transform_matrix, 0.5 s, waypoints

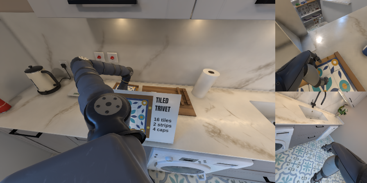R 425 -438 278, 0 0 -100, 100 0 0, 96, tips 15 -12 123, 21 106 124, 4 106 125, -13 107 122, -28 104 102. L 158 638 47, -17 35 -92, 58 79 19, 36, tips 15 -12 124, 15 -82 125, 6 -44 74, -10 -40 66, -22 -40 59. Base. Head 66 43. Camera 84 76 598, 30 67 -68, 91 -41 0
right matrix: -0.001 1.000 0.000 0.425 1.000 0.001 0.000 -0.438 0.000 0.000 -1.000 0.278; gripper: 0.096; thumb: 0.015 -0.012 0.123; index: 0.021 0.106 0.124; middle: 0.004 0.106 0.125; ring: -0.013 0.107 0.122; little: -0.028 0.104 0.102
left matrix: -0.797 0.578 -0.175 0.158 0.500 0.794 0.346 0.638 0.339 0.188 -0.922 0.047; gripper: 0.036; thumb: 0.015 -0.012 0.124; index: 0.015 -0.082 0.125; middle: 0.006 -0.044 0.074; ring: -0.010 -0.040 0.066; little: -0.022 -0.040 0.059
base: 0.000 0.000 0.000
head: 1.150 0.752

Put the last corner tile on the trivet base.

left matrix: -0.956 0.191 -0.222 0.225 0.151 0.971 0.185 0.601 0.251 0.143 -0.957 0.063; gripper: 0.035; middle: 0.006 -0.044 0.073; little: -0.021 -0.039 0.059
